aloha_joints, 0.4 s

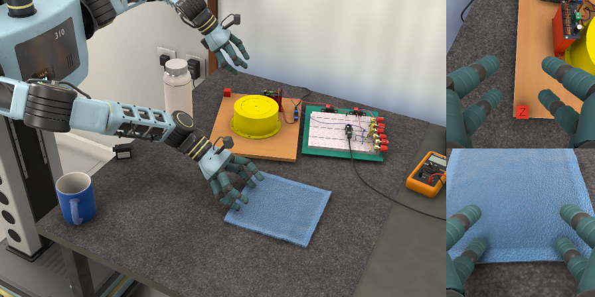R joints 96 3 -124 73 -141 51 13, 676 10 780, 83 4 -56, 5 -100 0, 70, tips 19 -43 131, 19 43 131, -19 43 131, -19 -44 131. L joints 119 100 -113 136 -123 76 -30, 447 406 876, 59 23 -78, 37 -93 0, 37, tips 19 26 131, 19 -27 131, -19 -27 131, -19 26 131. Torso joints 541. Camera 1095 -855 1627, -39 70 -60, 87 49 0
[2.076, 1.749, -1.971, 2.367, -2.143, 1.334, -0.527, 0.33, 0.019, 0.026, 0.131, 0.019, -0.027, 0.131, -0.019, -0.027, 0.131, -0.019, 0.026, 0.131, 1.682, 0.056, -2.160, 1.271, -2.461, 0.885, 0.220, 0.63, 0.019, -0.043, 0.131, 0.019, 0.043, 0.131, -0.019, 0.043, 0.131, -0.019, -0.044, 0.131, 0.541]

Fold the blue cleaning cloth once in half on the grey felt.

[2.076, 1.748, -1.971, 2.367, -2.143, 1.335, -0.527, 0.33, 0.019, 0.027, 0.131, 0.019, -0.027, 0.131, -0.019, -0.027, 0.131, -0.019, 0.026, 0.131, 1.755, 0.194, -2.167, 1.685, -2.571, 1.097, 0.397, 0.63, 0.019, -0.043, 0.131, 0.019, 0.043, 0.131, -0.019, 0.044, 0.130, -0.019, -0.043, 0.131, 0.541]
